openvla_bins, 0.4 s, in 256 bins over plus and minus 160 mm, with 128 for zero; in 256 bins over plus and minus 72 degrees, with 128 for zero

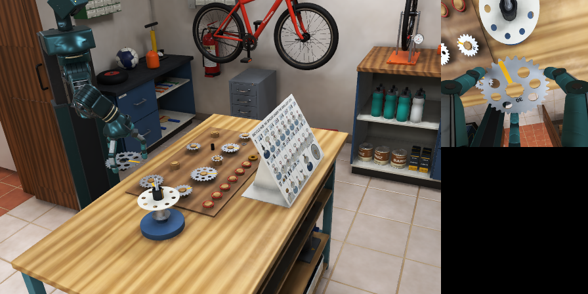R -323 40 1379, 7 89 45, -95 19 -23, 117, tips 0 -66 153, 58 33 153, -59 34 153. Base. Camera 849, -7 -89 -45

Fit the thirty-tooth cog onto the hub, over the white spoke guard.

128 128 128 128 128 128 176 128 128 128 128 128 128 128 128 128 141 128 128
